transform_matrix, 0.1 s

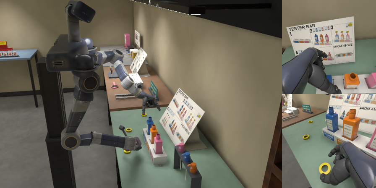R 292 -26 907, -34 59 -73, 87 50 0, 37, tips 15 11 124, 15 82 125, 6 44 75, -10 40 66, -21 39 60. L 457 82 1077, 14 -44 -89, -96 -29 0, 72, tips 15 12 123, 15 -106 124, 6 -44 74, -10 -39 69, -21 -38 62. Base. Camera 126 -1352 1797, 17 91 -38, 98 -18 -1
right matrix: -0.360 0.869 -0.340 0.292 0.635 0.496 0.593 -0.026 0.683 -0.002 -0.730 0.907; gripper: 0.037; thumb: 0.015 0.011 0.124; index: 0.015 0.082 0.125; middle: 0.006 0.044 0.075; ring: -0.010 0.040 0.066; little: -0.021 0.039 0.060
left matrix: 0.260 -0.956 0.137 0.457 -0.848 -0.294 -0.440 0.082 0.461 -0.002 -0.888 1.077; gripper: 0.072; thumb: 0.015 0.012 0.123; index: 0.015 -0.106 0.124; middle: 0.006 -0.044 0.074; ring: -0.010 -0.039 0.069; little: -0.021 -0.038 0.062
base: 0.000 0.000 0.000

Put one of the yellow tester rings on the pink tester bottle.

right matrix: -0.367 0.865 -0.341 0.287 0.629 0.501 0.594 -0.015 0.685 0.003 -0.729 0.879; ring: -0.010 0.040 0.067
left matrix: 0.260 -0.956 0.137 0.457 -0.848 -0.294 -0.440 0.082 0.461 -0.002 -0.887 1.077; gripper: 0.071; index: 0.015 -0.105 0.124; ring: -0.010 -0.039 0.067; little: -0.020 -0.038 0.061
